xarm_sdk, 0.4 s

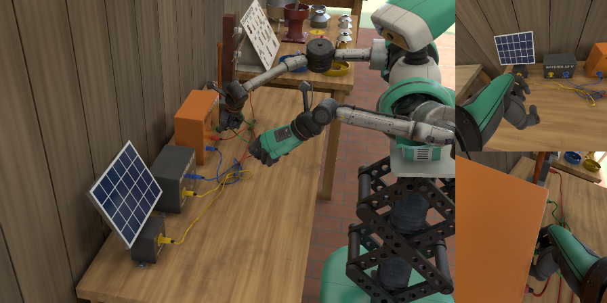R 663 -63 859, 35 20 -92, -8 -97 -24, 10, tips 17 30 106, 18 65 108, 6 44 71, -10 41 63, -22 40 56. L 418 396 1076, 17 -39 -91, -90 -43 1, 15, tips 17 -26 107, 17 -68 107, 6 -43 74, -10 -40 66, -21 -39 60. Base. Camera 262 1528 1807, 19 -82 -53, -97 -23 0
right.set_servo_cartesian([663.2, -62.9, 859.0, -165.3, -18.8, -9.8])
right.set_gripper_position(86)
right.move_thumb(16.8, 29.7, 105.8)
right.move_index(17.6, 64.6, 107.6)
right.move_middle(6.5, 44.2, 70.8)
right.move_ring(-9.7, 40.6, 62.6)
right.move_little(-21.7, 39.8, 56.0)
left.set_servo_cartesian([418.3, 396.0, 1076.3, 179.3, -25.1, -64.5])
left.set_gripper_position(132)
left.move_thumb(16.9, -25.9, 106.8)
left.move_index(17.4, -68.4, 107.4)
left.move_middle(5.8, -43.3, 74.5)
left.move_ring(-9.7, -40.2, 65.9)
left.move_little(-21.4, -39.3, 60.0)
base.move(0.0, 0.0, 0.0)

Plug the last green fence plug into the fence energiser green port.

right.set_servo_cartesian([662.1, -63.8, 860.0, -165.3, -18.8, -9.7])
right.set_gripper_position(139)
right.move_thumb(17.2, 25.8, 106.3)
right.move_index(16.6, 68.6, 107.6)
right.move_middle(6.5, 43.2, 74.8)
right.move_ring(-10.6, 40.5, 68.0)
right.move_little(-20.8, 38.8, 59.3)
left.set_servo_cartesian([418.2, 396.0, 1076.4, 179.3, -25.1, -64.5])
left.set_gripper_position(130)
left.move_thumb(16.9, -25.8, 106.8)
left.move_index(17.3, -68.4, 107.3)
left.move_ring(-9.7, -40.7, 65.6)
left.move_little(-21.7, -39.4, 59.5)
